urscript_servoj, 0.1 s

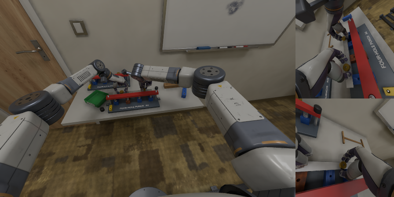R joints 91 12 -101 65 58 -76 88, 715 -79 53, 0 0 -100, 88 -48 0, 32, tips 15 23 124, 24 70 125, 6 71 125, -10 40 66, -22 40 59. L joints 83 16 -83 40 112 -66 -57, 714 81 56, 0 0 -100, -27 96 0, 39, tips 15 -20 124, 24 -74 125, 7 -73 125, -10 -40 66, -21 -39 60. Torso joints 557. Base. Head -9 44. Camera 132 -13 517, 71 -12 -69, -16 -99 0
servoj([1.5830, 0.2171, -1.7677, 1.1350, 1.0115, -1.3347, 1.5422]) # right
rq_move(169) # right
set_thumb([0.015, 0.023, 0.124]) # right
set_index([0.024, 0.070, 0.125]) # right
set_middle([0.006, 0.071, 0.125]) # right
set_ring([-0.010, 0.040, 0.066]) # right
set_little([-0.022, 0.040, 0.059]) # right
servoj([1.4498, 0.2762, -1.4466, 0.7028, 1.9588, -1.1474, -0.9967]) # left
rq_move(151) # left
set_thumb([0.015, -0.020, 0.124]) # left
set_index([0.024, -0.074, 0.125]) # left
set_middle([0.007, -0.073, 0.125]) # left
set_ring([-0.010, -0.040, 0.066]) # left
set_little([-0.021, -0.039, 0.060]) # left
set_torso([0.557])
set_base([0.000, 0.000, 0.0000])
set_head([-0.1604, 0.7608])

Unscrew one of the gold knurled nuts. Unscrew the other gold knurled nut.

servoj([1.5829, 0.2181, -1.7676, 1.1355, 1.0123, -1.3331, 1.5398]) # right
rq_move(186) # right
set_thumb([0.015, 0.026, 0.124]) # right
set_index([0.024, 0.065, 0.125]) # right
set_middle([0.006, 0.067, 0.125]) # right
set_ring([-0.010, 0.040, 0.067]) # right
set_little([-0.021, 0.040, 0.059]) # right
servoj([1.4449, 0.2772, -1.4519, 0.7026, 1.9602, -1.1377, -1.0008]) # left
rq_move(177) # left
set_thumb([0.015, -0.025, 0.124]) # left
set_index([0.024, -0.069, 0.125]) # left
set_middle([0.007, -0.068, 0.125]) # left
set_base([0.000, 0.000, -0.0002])
